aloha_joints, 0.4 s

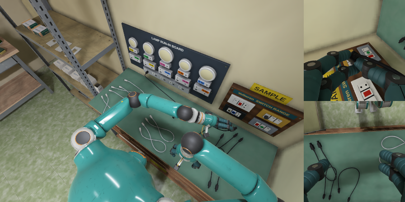R joints 112 78 -49 137 126 -100 1, 284 -178 282, 0 1 -100, 0 100 1, 80, tips 0 -49 146, 12 47 146, -12 47 146. L joints 103 21 -59 88 50 -41 20, 534 -277 307, 42 -84 -34, 8 41 -91, 0, tips 0 9 144, 12 -13 147, -12 3 143. Torso joints 435. Base. Camera 96 -203 1024, 40 38 -83, 61 -79 -7
[1.796, 0.370, -1.028, 1.529, 0.879, -0.707, 0.341, 0.00, 0.000, 0.009, 0.144, 0.012, -0.013, 0.147, -0.012, 0.003, 0.143, 1.955, 1.369, -0.863, 2.394, 2.199, -1.744, 0.015, 0.63, 0.000, -0.049, 0.146, 0.012, 0.047, 0.146, -0.012, 0.047, 0.146, 0.435, 0.000, 0.000, 0.000]

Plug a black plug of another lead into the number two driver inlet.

[1.783, 0.345, -1.029, 1.517, 0.857, -0.685, 0.343, 0.00, 0.000, -0.009, 0.134, 0.012, 0.004, 0.139, -0.012, 0.011, 0.139, 1.955, 1.369, -0.863, 2.395, 2.199, -1.744, 0.015, 0.63, 0.000, -0.049, 0.146, 0.012, 0.048, 0.146, -0.012, 0.048, 0.146, 0.435, 0.000, 0.000, 0.000]
